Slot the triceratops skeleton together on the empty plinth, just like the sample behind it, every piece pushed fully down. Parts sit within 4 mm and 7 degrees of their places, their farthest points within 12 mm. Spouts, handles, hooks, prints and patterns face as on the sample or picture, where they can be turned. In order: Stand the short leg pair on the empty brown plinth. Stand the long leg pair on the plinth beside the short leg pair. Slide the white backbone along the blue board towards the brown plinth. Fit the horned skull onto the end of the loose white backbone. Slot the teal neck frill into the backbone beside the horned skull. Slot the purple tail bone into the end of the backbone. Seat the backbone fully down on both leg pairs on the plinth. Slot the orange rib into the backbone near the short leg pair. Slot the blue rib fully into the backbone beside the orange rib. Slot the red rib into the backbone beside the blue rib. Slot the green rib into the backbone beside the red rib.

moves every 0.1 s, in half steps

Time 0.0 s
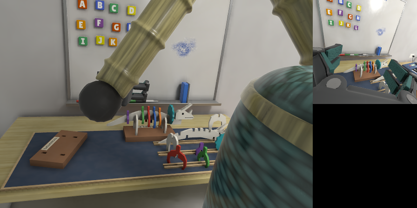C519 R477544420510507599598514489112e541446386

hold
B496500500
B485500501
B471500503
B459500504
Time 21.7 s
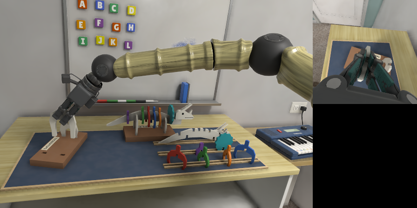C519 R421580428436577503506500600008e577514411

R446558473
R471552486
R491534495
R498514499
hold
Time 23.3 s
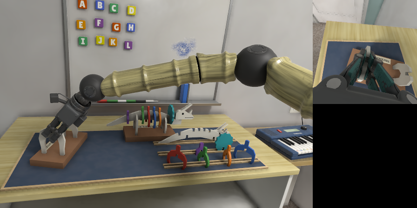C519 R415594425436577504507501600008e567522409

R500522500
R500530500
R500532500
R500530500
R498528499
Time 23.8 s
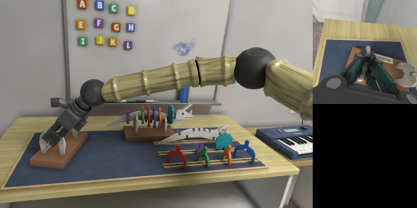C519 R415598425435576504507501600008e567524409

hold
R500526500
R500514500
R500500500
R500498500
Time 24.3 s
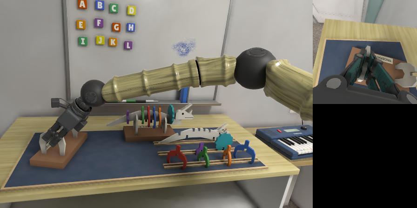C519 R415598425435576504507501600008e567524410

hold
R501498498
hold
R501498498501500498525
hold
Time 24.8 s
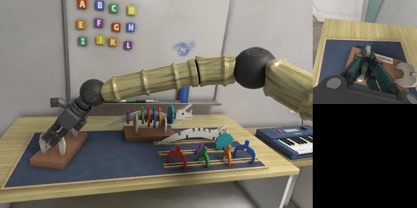C519 R415598425436576504507500600009e567523409

hold
R500500500
R500496500
R509478500
R520456502500498500500e523468504
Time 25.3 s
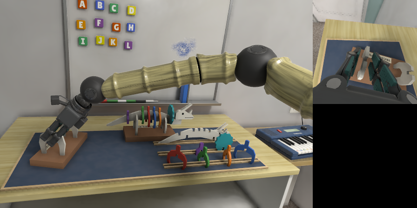C519 R416594425436577504507500600033e568522409

R535436503
R549424506500496500500
R565428515
R579440522498494499500
R589460528498492499500
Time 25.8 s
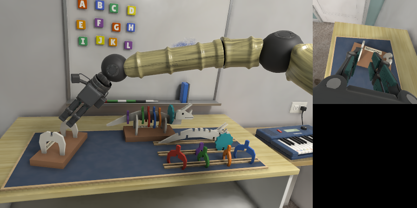C519 R433576428436577502503500600033e584511414

R593480535500492500500
R595496538500494500500
R597504539500494500500
R598506537498494499500
R598508537498494499500
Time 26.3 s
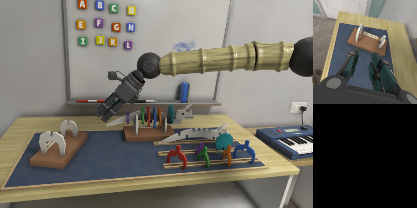C519 R460575438436576498497500600033e611513421

R599508540500494500500e595520513
R597506539500492500500e591518509
R595504538498492499500e590522506
R595506538498494499500e589526503
R597508539500494500500e586530501
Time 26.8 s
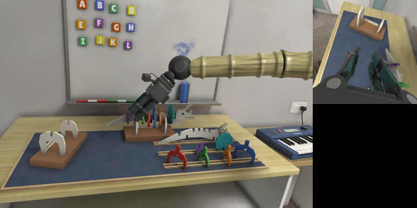C519 R487577449435576494491500600033e636519423

R597506539500494500500
R596504537500494500500
R596504537498494499500
R594506537499494497500
R594506537501494498500
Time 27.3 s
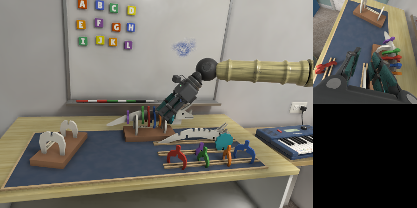C519 R514579459436576491486500599033e659526421

R594504537500494500500
R597504539500494500500
R595506538500494500500
R594506537500494500500
R594504537500492500500
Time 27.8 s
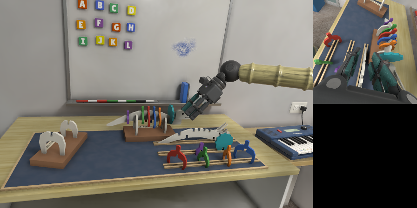C519 R538580469436576488481499598033e678533416

R594504537
R590510535498496499500
R581516531498496499500
R557524524501496498500
R535526515
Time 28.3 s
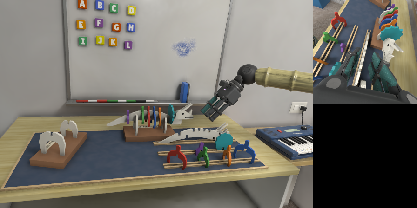C519 R562585478436576485476499597033e689537411

R513518505
hold
hold
hold
hold
R492516498
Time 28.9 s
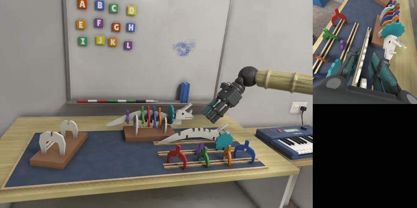C519 R563587479437576485476499597033e690538410

R485536494
R479552493
R476558494500502500500
R479556493
R481552494
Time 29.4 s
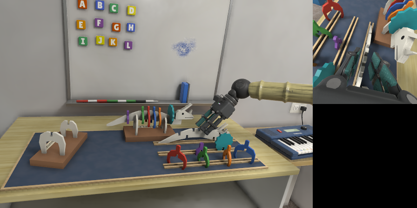C519 R558600478437576485477500597033e687542412

R484540496500500500500
R489532496
R495514497
hold
hold
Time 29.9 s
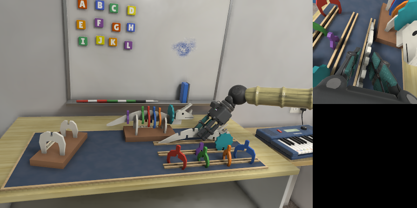C519 R555607477437576485477500597033e685544414

hold
R498500499500500500467
hold
hold
hold
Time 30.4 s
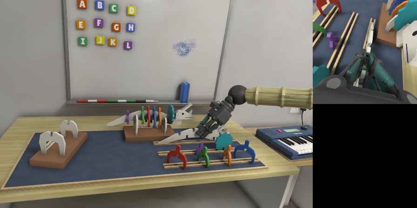C519 R555607477437576485477500597008e685544414

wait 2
R496498498
R479496493
R458496489
R444496485
R439498483
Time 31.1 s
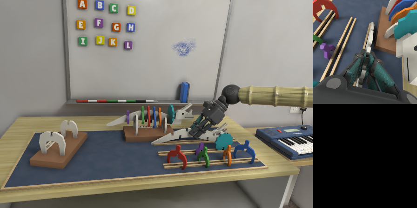C519 R546606475437576485477500597008e680543416

R437498482
R441498484
R450498487
R465500490
R482500495
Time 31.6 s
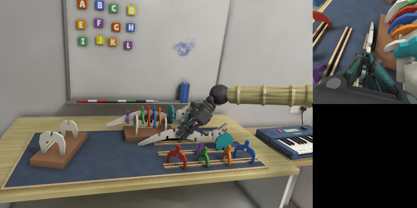C519 R533607472437576485476500597008e670542420

R495500497
hold
hold
R499500497500500500534
hold
hold
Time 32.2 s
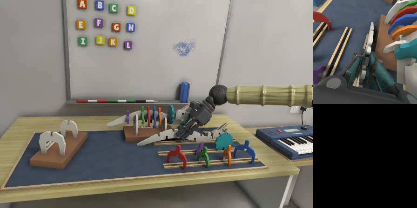C519 R533607471437576485476500597022e670542420

R500498500
hold
hold
R504488500
R511468504
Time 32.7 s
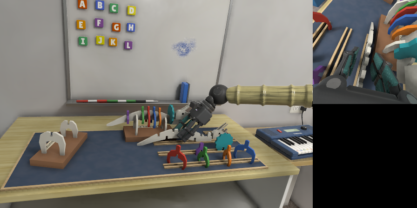C519 R533606471437576485476500597042e670542420

R527448508500498500500
R544436515500496500500
R563438523499494502500
R577448530499494502500
R586462535499494502500
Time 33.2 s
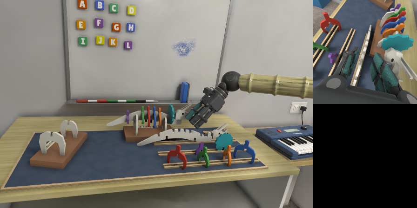C519 R547591477436575483473500596042e679539416

R587474536498492504500
R590484540498492504500
R590490540499494502500
R590494540499494502500
R586500538499494502500
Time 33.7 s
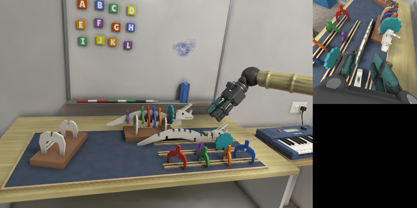C519 R572587487435573478467500594042e689541411

R571508529500496500500
R547518519500498500500
R524516511500498500500
R507508504
hold
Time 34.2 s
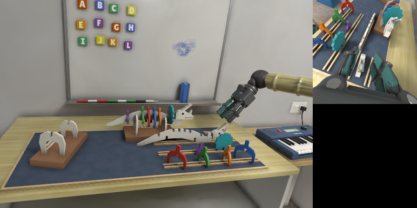C519 R584590493435572476464500593042e691543410

hold
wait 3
R496498498
hold
hold
hold
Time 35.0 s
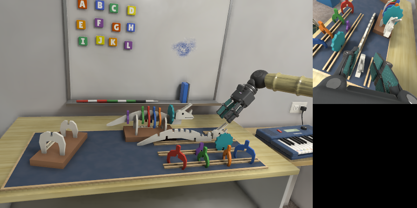C519 R584590493436573476465500594042e691543410

R493516496
R486538492
R481554489
R478558490
R478556490
